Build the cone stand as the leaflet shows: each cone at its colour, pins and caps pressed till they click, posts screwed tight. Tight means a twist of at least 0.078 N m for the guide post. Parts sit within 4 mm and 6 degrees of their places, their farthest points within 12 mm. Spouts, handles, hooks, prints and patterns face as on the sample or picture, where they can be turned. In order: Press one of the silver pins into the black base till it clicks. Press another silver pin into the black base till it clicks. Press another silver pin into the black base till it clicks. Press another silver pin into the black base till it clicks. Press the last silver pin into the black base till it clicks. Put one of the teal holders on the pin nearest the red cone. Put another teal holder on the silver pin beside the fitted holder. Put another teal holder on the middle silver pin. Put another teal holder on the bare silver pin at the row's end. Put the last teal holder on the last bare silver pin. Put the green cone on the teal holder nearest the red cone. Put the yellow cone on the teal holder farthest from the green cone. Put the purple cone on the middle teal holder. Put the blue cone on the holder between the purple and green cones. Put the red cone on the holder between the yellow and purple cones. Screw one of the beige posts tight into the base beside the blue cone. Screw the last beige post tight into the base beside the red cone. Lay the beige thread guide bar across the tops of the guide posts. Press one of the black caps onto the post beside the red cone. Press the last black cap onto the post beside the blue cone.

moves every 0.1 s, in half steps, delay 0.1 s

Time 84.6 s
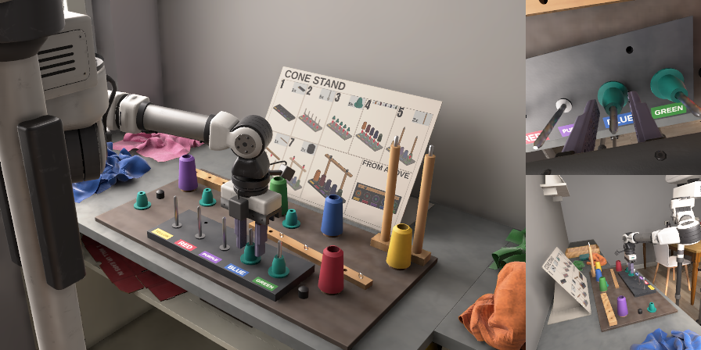C525 R500654496501600500577500437035e412586513

R503446508500496500500
R510460519500492500507
R522486544500484500500e514500505
R535506569500474500500e526508507
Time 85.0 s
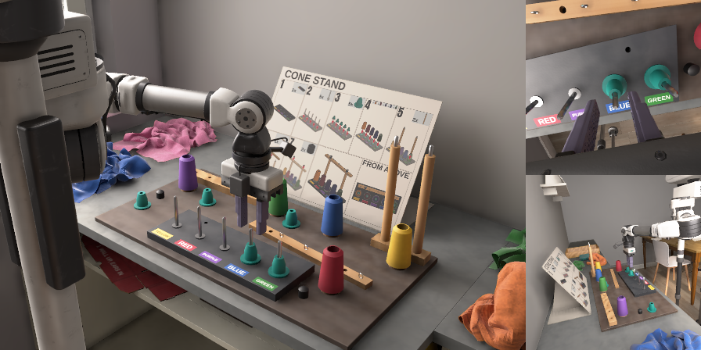C525 R501643498501600501579500439035e412581514

R543520587500470500500e536516508
R545524594500468500500
R547526595500468500500
R548526596503468500500
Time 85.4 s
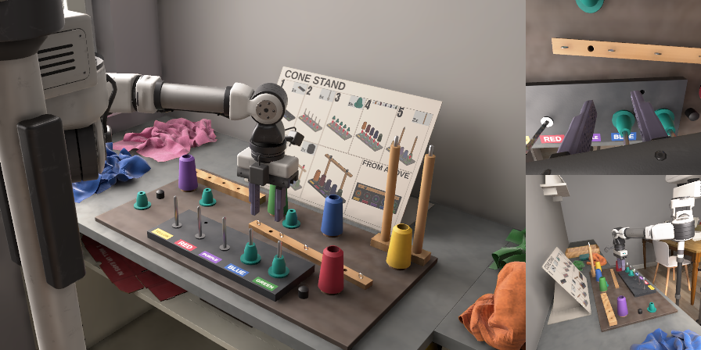C525 R509645514501600500590500456042e419583515

R548524594503470500500
R545522588501472499500
R535518569501476499500
R524514548501484499500
